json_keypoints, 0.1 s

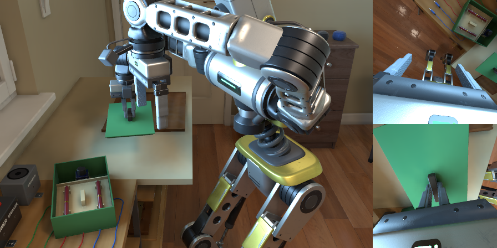R 298 -338 140, 0 -1 -100, -95 31 0, 15. L 382 132 368, 0 0 -100, 0 -100 0, 110. Base. Camera 612 793 698, -38 -80 -46, -90 43 -2
{"right": {"points": [298.0, -337.4, 259.9, 314.5, -343.7, 139.9, 280.7, -332.9, 140.0]}, "left": {"points": [381.7, 131.4, 488.0, 381.9, 66.5, 367.9, 381.8, 196.5, 368.1]}, "base": [0.0, 0.0, 0.000]}

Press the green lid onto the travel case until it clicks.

{"right": {"points": [337.3, -298.4, 260.9, 346.8, -301.1, 140.9, 327.6, -295.5, 141.0]}, "left": {"points": [381.6, 131.6, 488.0, 381.8, 66.6, 368.0, 381.6, 196.6, 368.1]}, "base": [-0.2, 0.0, 0.000]}
